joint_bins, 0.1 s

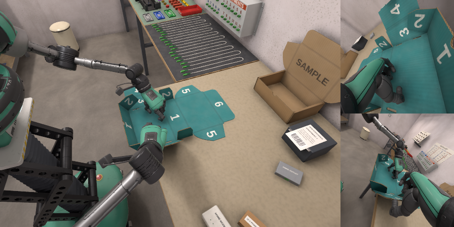R joints 22 51 -21 105 95 -68 -53, 444 -179 130, 7 24 -97, 27 93 25, 28, tips 16 17 106, 16 76 107, 6 43 74, -10 40 66, -21 39 60. L joints 37 26 -47 85 55 -59 -25, 501 41 0, 1 0 -100, -50 86 0, 28, tips 15 -17 107, 16 -77 108, 6 -43 75, -10 -40 66, -22 -39 59. Torso joints 340. Base. Camera 419 -531 693, 17 62 -76, 95 -30 -4

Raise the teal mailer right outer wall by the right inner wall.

140 120 117 126 114 126 144 73 128 128 128 128 128 128 128 128 128 128 128 128 128 128 128 130 132 131 137 129 123 133 77 128 128 128 128 128 128 128 128 128 128 128 128 128 128 128 128 128 128 128
